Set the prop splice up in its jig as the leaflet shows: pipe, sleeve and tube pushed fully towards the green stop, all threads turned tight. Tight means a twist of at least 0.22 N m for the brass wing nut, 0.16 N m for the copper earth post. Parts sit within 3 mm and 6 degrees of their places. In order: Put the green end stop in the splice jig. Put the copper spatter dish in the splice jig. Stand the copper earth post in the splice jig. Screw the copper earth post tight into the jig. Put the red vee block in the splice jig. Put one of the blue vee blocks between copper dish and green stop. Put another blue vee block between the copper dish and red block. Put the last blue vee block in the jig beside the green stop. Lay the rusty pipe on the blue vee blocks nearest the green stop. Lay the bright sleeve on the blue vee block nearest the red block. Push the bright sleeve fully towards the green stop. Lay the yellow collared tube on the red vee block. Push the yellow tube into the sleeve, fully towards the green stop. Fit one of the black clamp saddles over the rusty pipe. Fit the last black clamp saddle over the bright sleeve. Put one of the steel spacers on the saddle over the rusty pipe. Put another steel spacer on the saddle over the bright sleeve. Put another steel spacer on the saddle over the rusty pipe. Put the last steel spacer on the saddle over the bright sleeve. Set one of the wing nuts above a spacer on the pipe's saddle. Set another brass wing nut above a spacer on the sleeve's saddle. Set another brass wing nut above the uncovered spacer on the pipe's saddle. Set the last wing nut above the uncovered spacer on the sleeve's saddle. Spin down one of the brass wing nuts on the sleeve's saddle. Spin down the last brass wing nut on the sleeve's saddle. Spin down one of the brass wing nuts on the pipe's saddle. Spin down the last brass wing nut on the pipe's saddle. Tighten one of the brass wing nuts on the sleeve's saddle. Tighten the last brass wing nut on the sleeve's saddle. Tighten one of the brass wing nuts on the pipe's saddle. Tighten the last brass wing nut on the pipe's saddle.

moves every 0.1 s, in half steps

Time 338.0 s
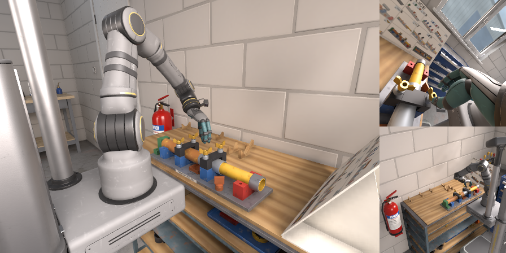C516 R513559415514597480534477409023t513521604i518557605m503557605e460474394

hold
R500504502
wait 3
R502500498
hold
hold
R502500498t504502500i500504501m500501500
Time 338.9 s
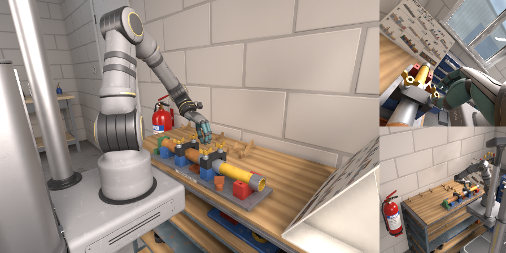C516 R512560415518596480543474414023t513521604i518557605m503557605e460474394

Rt524513498i501520500m500511503
R502500498t540529487i503540493m500534503
Rt539544473i504552481m500558490
Rt518551463i503541480m501556480
Rt495543467i502523485m501535481
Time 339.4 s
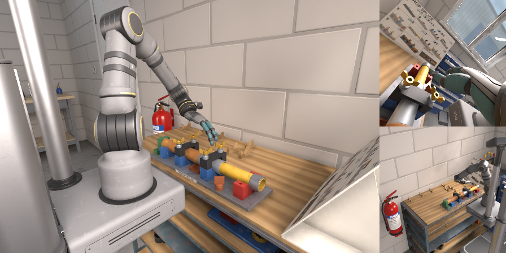C516 R512561415518596480543474414036t559561582i521609592m503611600e460474393

Rt488527479
Rt494509492i499499501m500503498
Rt497496504i495483513m499486509
Rt495482511i492456522m499441513
Rt486470511i494434517m501417486
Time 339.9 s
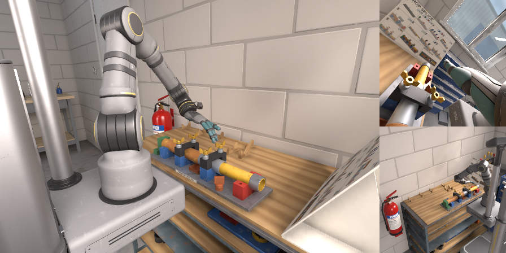C516 R512561415518596480543474414009t548581568i517600599m503605602e460474393

Rt476462503i497441506m502432463
Rt475467495i500463498m502467464
Rt483478496m501493482
Rt492490497i500495499m500498494
Rt496496499m500500495
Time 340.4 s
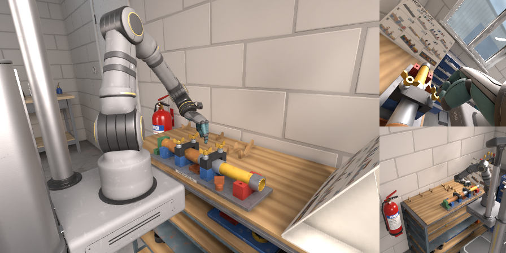C516 R512561415518596480543474414000t520540569i514543605m505537566e460474393

R502506500t498499499i500499500
R502516500t499499499i500498499
R502526498t499499499
R502530498
R502526498i500499500
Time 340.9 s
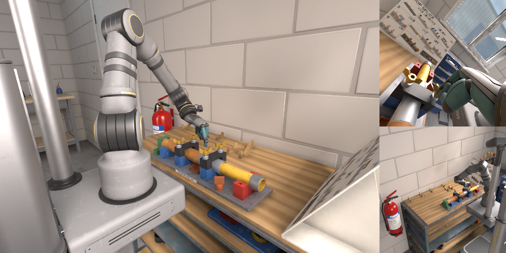C516 R513564415518596479543474414000t518538568i514540604m505537563e459475396

Ri500500501
R500506500500500500500
hold
hold
R502500500
R506500498
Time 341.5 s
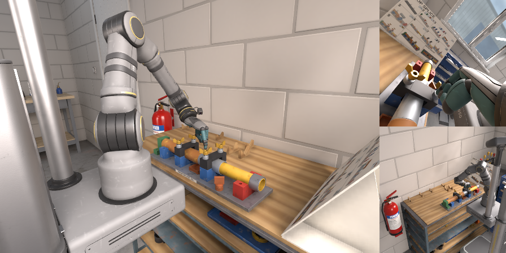C516 R512566415518596479543473414000t518537567i515539604m505537563e459475397

R522500491
R537500478500500498500
R534500460
R517500445
R487500445i500501500
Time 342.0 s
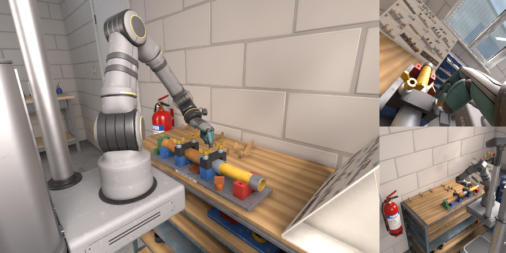C516 R517566410519596479543473414000t518537567i515537604m505537563e461474396

R462500456
R447500483
R443500511i499505502
R460500540i499506502
R485500557i499503501
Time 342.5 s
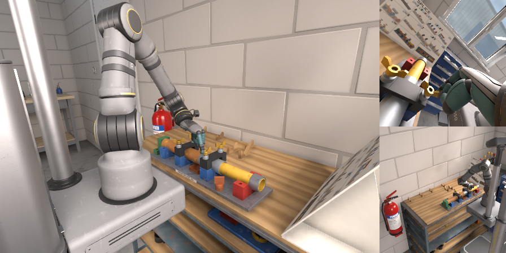C516 R508566407519596479543473414000t518537567i514542605m505537563e459473391

R517500557
R544502542
R559500513
R561500483i500497499
R542500456i500498499
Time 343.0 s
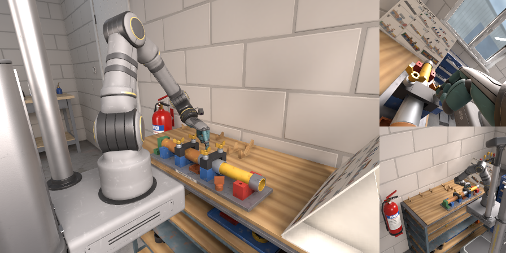C516 R515566414519596479542473414000t518537567i515540604m505537563e460476398

R515500441
R483500443
R458500458i499504502
R444500489i499504502
R445500517
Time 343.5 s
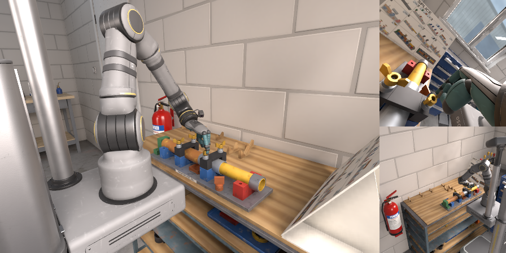C516 R512566405519596480543473414000t518537567i514540605m505537563e460472390

R466502544i500501500
R491502558
R523502555
R546500540
R560500509i500499500
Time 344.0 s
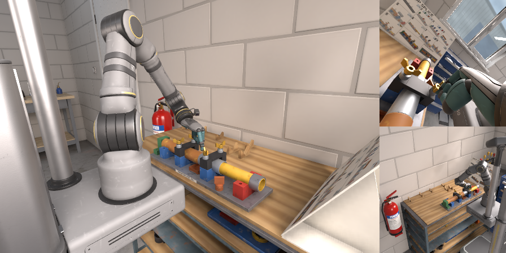C516 R509567414519596479542473414000t518537567i514540605m505537563e459475397

R557500479
R536500452
R509500440
R479500445i499504501
R456500462
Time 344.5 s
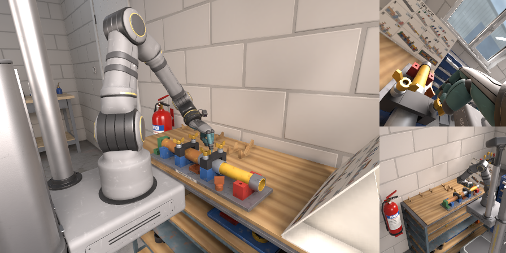C516 R516567407519596480543473414000t518537567i515538604m505537563e461474393

R444500493
R447500521i499504501
R468500547i499503501
R495502560i499503501
R527502553i499502501
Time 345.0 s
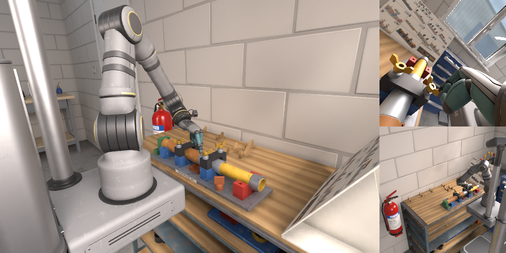C516 R508567411519596479542473414000t518537567i514544606m505537563e459474394

R550500534i500499500
R560500503
R557500475i500498499
R534500450i500499500
R507500440
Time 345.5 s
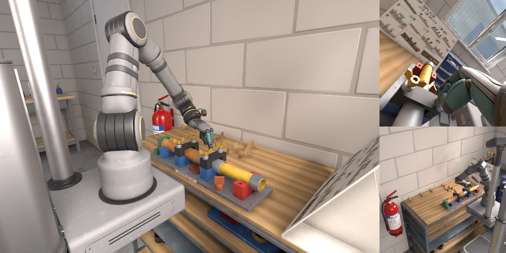C516 R517567412519596479543473414000t518537567i515538604m505537563e461475397

R475500447i500501500
R452500466
R444500497
R449502526i499503501
R474502549i499502501
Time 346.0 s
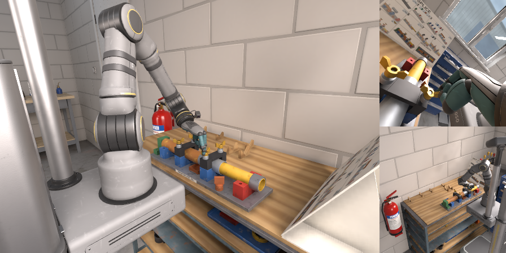C516 R509567406519596479543473414000t518537567i514541604m505537563e460473391

R501502556i499501501
R528502545
R547504528i500498499
R556504505i500497499
R551502482i500498499
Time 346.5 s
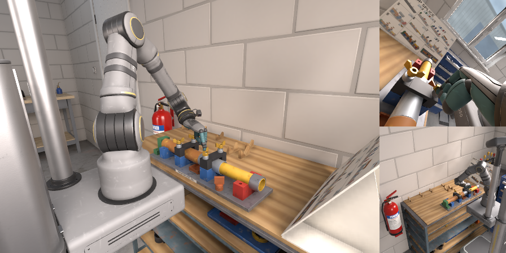C516 R511568414519596479542473414000t518537567i514541605m505537563e460476398

R532500467i500501500
R516498463i500501500
R507500470i499505502
Ri499507503
Ri498509503
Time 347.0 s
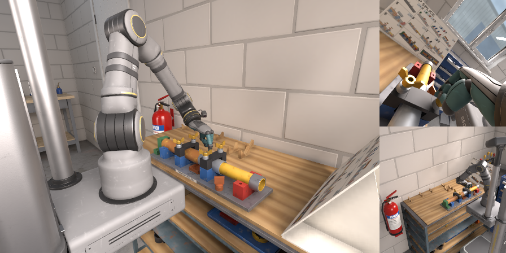C516 R516568410519596480543473414000t518536568i516533602m505537563e461475396

Ri498511504
Ri498512504
Ri498513504
R502498498i497514505
R504494510i497515505
R511480521i497515505
